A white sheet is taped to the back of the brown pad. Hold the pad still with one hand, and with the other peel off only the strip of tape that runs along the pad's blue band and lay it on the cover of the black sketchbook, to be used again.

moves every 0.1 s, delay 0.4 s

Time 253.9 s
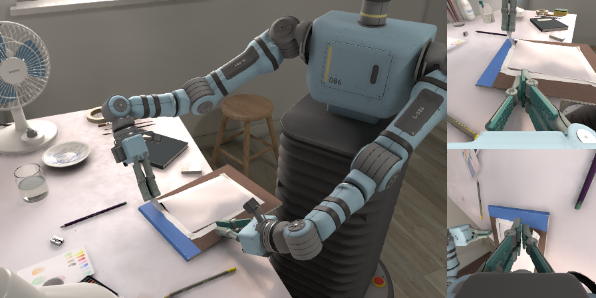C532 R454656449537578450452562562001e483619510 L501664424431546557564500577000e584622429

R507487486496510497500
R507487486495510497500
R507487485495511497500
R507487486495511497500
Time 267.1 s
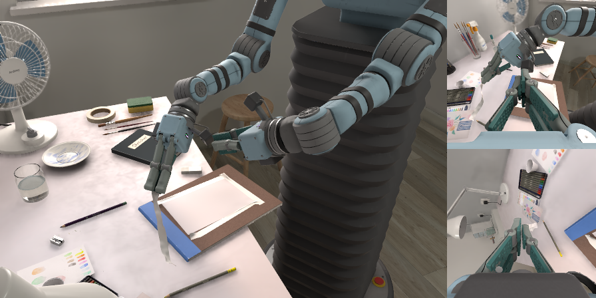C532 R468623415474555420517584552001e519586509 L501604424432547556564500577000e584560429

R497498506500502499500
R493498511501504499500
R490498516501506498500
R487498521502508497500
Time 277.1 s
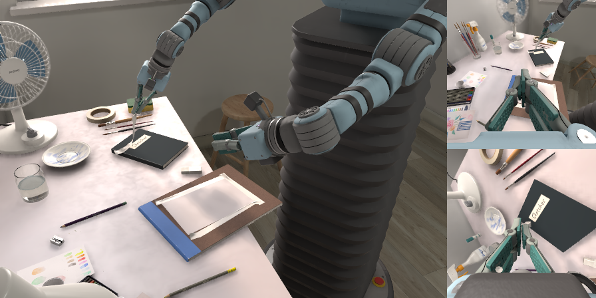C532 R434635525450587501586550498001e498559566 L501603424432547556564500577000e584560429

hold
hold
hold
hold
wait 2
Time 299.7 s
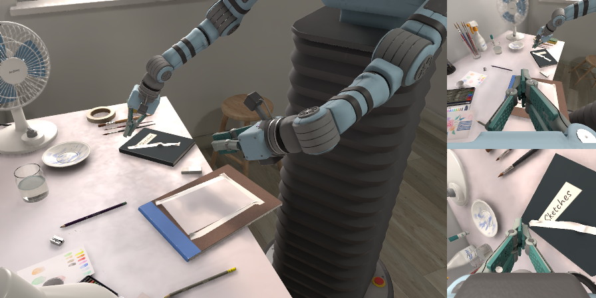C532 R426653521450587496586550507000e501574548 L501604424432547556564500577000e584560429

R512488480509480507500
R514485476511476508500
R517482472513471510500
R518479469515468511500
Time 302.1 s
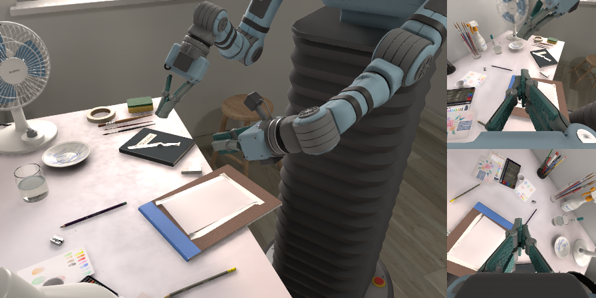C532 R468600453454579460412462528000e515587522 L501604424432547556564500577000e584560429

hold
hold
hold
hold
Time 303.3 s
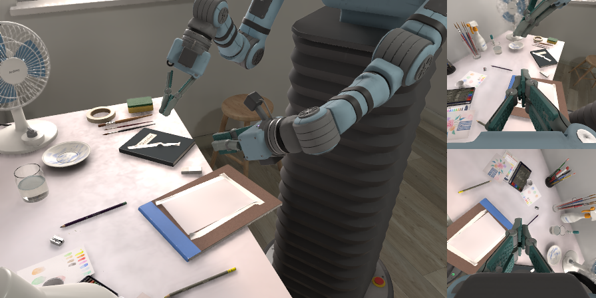C532 R470596449457581460410458512000e516586516 L501604424432547556564500577000e584560429

R500527500e502524501 L500526500e499518497
R500524500e501522500 L500524500e499519498
R501521500e500522500 L500522499e500520499
R501521500e499522499 L500521499e500522500
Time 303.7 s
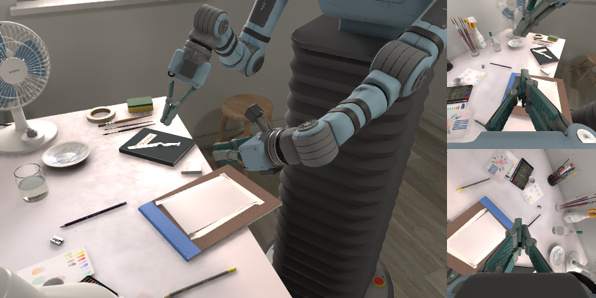C532 R470603449457581460410458512000e516593516 L501611424432547556564500577000e584566429

R501522500e499522500 L500522500e500523500
R500522500e500522500 L500523500e500521499
R500522500e499522500 L500522500e500522500
R500522500e499522500 L500521500e500522500
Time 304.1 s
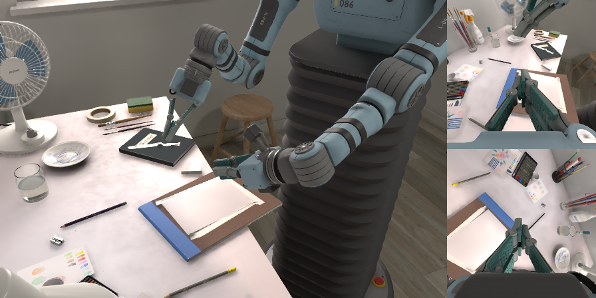C532 R470614449457581460410458512000e517602516 L501621424432547556564500577000e583574428

R500521500e499521499 L500521500e500523501
R500521500e499522500 L500522500e500522500
R500522500e500522500 L500522500e500522500
R501522500e500522500 L500522500e500523501
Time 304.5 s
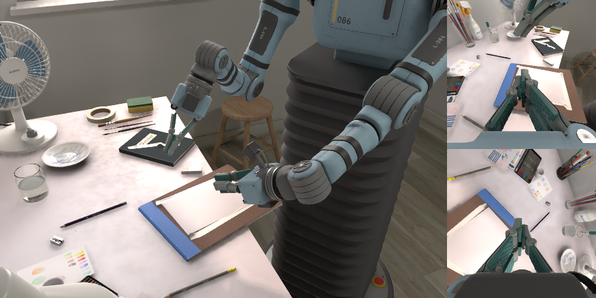C532 R470623449457581460410458512000e517612516 L501630424432547556564500577000e583583428

R501521500e500522500 L500521500e500523501
R500521500e499522500 L500521500e500523500
R500522500e499522500 L500522500e500522500
R500523500e500523500 L500523500e500523500
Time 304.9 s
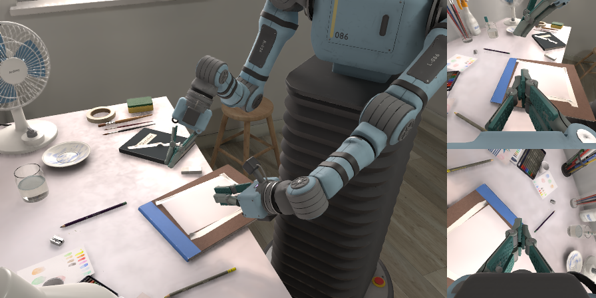C532 R470632449457581460410458512000e516621516 L501639424432547556564500577000e583592428

R500523500e500523500 L500523500e500522500
R500522500e500522500 L501522500e500523500
R501522501e500522500 L501522500e500523500
R501520501e499521499 L500520500e501524501
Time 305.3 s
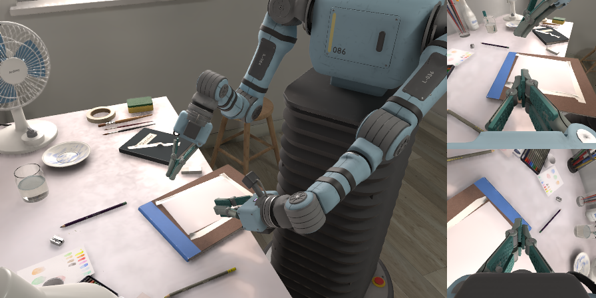C532 R470641449457581460410458512000e516630516 L501648424432547556564500577000e583602428

R500517500e497521498 L500517500e501527503
R500512500e497516497 L500512500e501523504
R500507500e498509498 L500507500e501513502
hold
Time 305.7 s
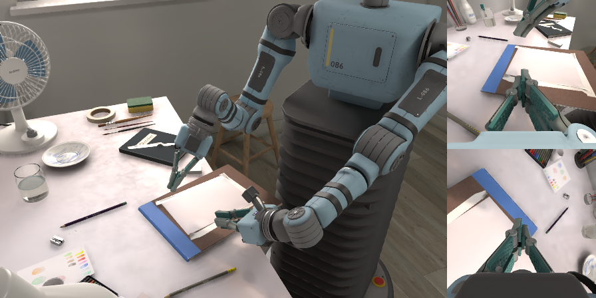C532 R470650449457581460410458512000e516639516 L501658424432547556564500577000e583611428

hold
hold
hold
hold
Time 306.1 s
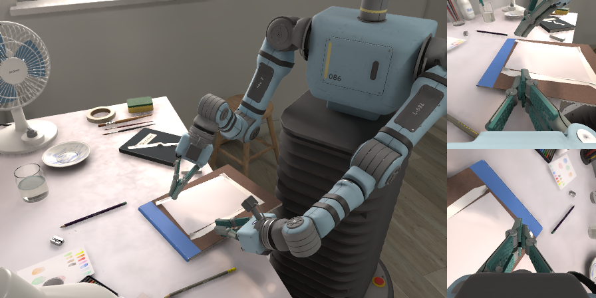C532 R470655449457581460410458512000e516646515 L501663423432547556564500577000e584620429

hold
hold
hold
hold
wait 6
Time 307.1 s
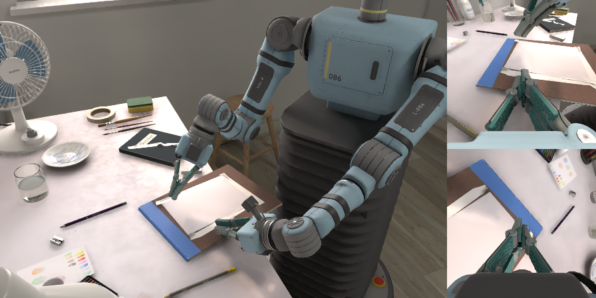C532 R470656449457581460410458512000e516646515 L501663424432547556564500577000e584619429

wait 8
R500502500502496501500 L500501500
R500504500505492503500 L500502500
R500506500508486506500 L500503500
R499508500510481509500 L500503500
R499511500513477511500 L501505500
R499513501514475511500 L501506500
R499512500514475510500 L500507500
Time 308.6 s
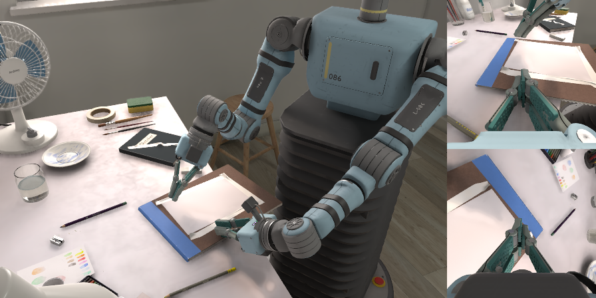C532 R470657449458581460411455503000e516646516 L501663424432547556564500577000e584619429

R499511500513477510500 L500508500
R499509499509483508500
R498509499506488505500
R498508499503494502500
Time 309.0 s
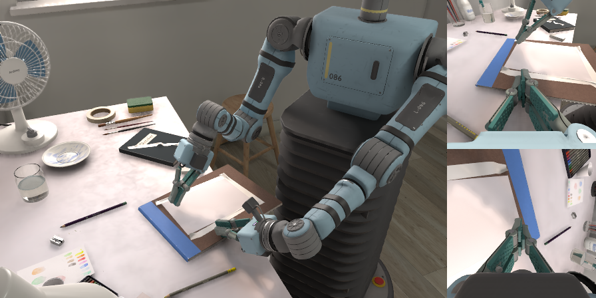C532 R470661449459582461423445467000e517646516 L501664424431546556564501577000e583618428

R499507499
R499505499
R499504499
hold
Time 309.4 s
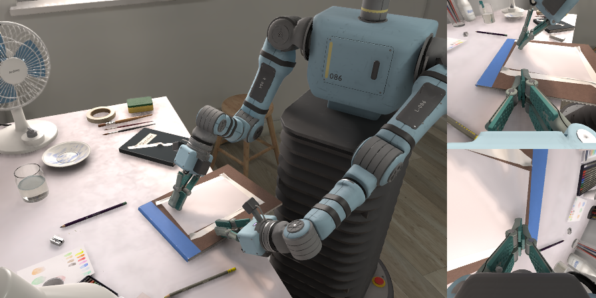C532 R470664450459583462439444444000e518647517 L501664424431546557564500577000e583616427

hold
R499504498
hold
R500504498
hold
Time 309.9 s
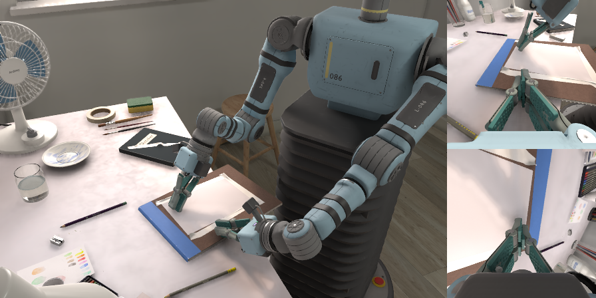C532 R470665450459582461440443444000e518647518 L501664424431546556564501577000e583616427

R500504497
hold
hold
R500504497
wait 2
R500504496
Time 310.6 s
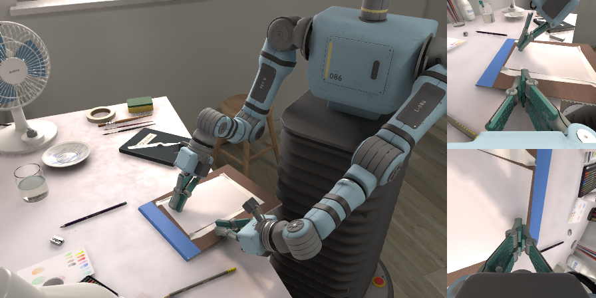C532 R470665449458582461440443444000e519647517 L501664424431546556564501577000e583616427

hold
hold
R500504497
hold
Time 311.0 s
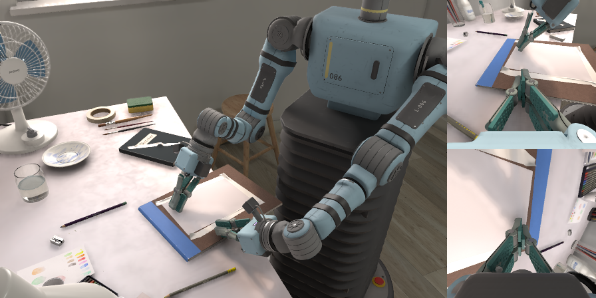C532 R470665449458582462440443444000e519647517 L501664424431546556564501577000e583616427

R501504496
hold
hold
R500504497
hold
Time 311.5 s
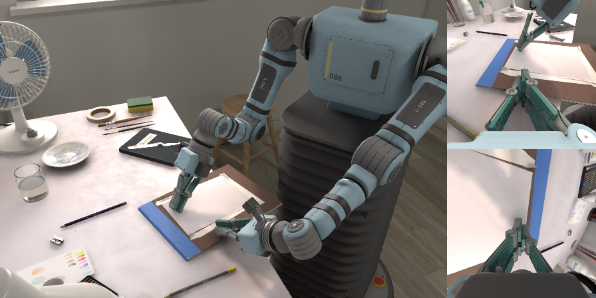C532 R470665449458582462440443444000e519647517 L501664424431546556564501577000e583616427

R500504496
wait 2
R500504497
hold
R500504496
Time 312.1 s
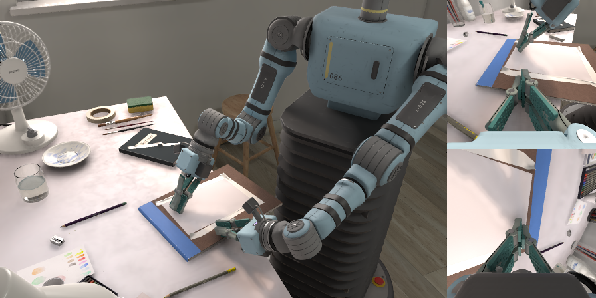C532 R471665448458582462440443444000e520647516 L501664424431546556564501577000e583616427

hold
R500504496
hold
R500504497
R500504497
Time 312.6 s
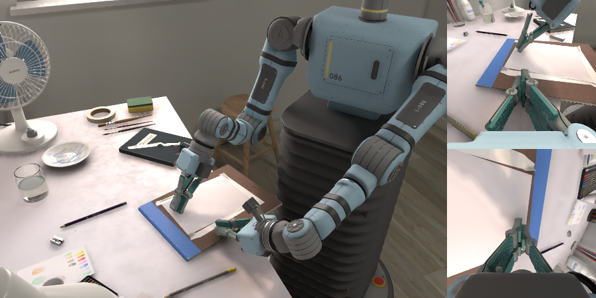C532 R471665448458582462440443444000e520647515 L501664424431546556564501577000e583616427

hold
R500504496
hold
R501504496
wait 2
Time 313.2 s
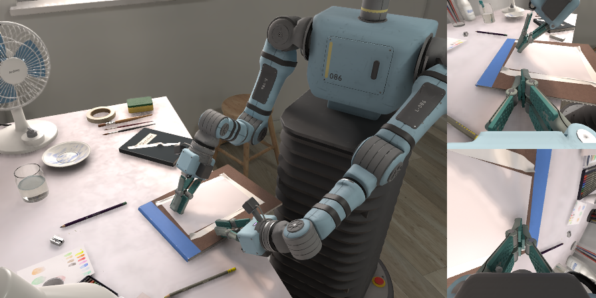C532 R471665448458582462440443444000e521648515 L501664424431546556564501577000e583616427

hold
R500504497
R500504496
hold
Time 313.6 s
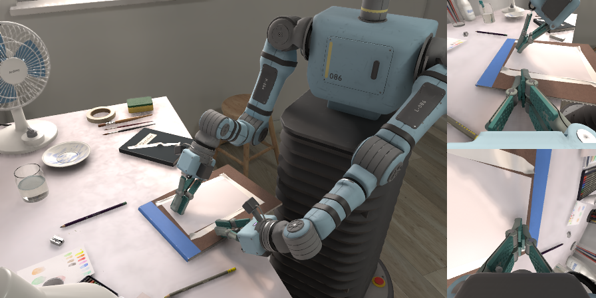C532 R471665447458582462440443444000e521648514 L501664424431546556564501577000e583616427

R500504496
hold
hold
R500504497
R501504496
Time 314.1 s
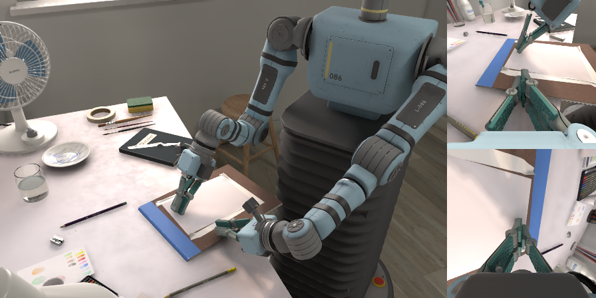C532 R472665447458582462440443444000e521648514 L501664424431546556564501577000e583616427

hold
hold
hold
R500505497
R500507496 L500509500
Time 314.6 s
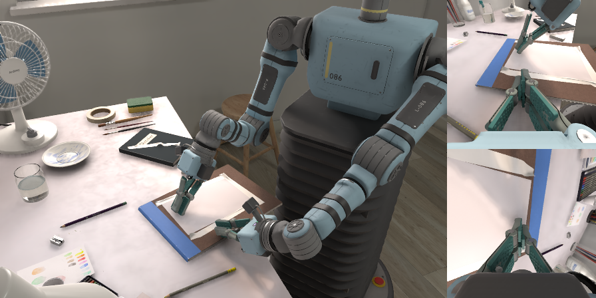C532 R472665446458582462440443444000e522648513 L501664424431546556564501577000e583616427

R501508496
R501509496 L500510500
R501510495
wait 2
R501510494
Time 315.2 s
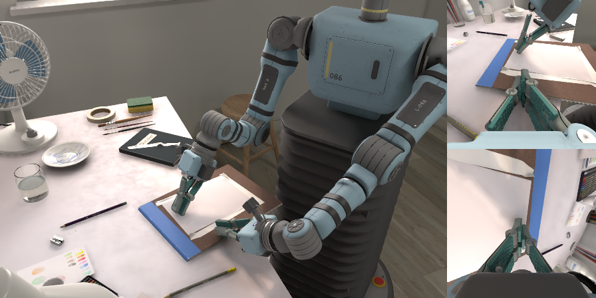C532 R472666446458582462440443444000e523648513 L501664424431546556564501577000e583616427

R502510494
hold
R502510494
hold
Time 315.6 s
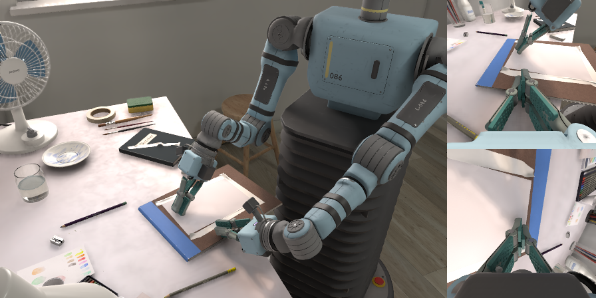C532 R472666446457582461440442444000e523648513 L501664424431546556564501577000e583615426

R502510493
hold
R502510493
R502510493
hold
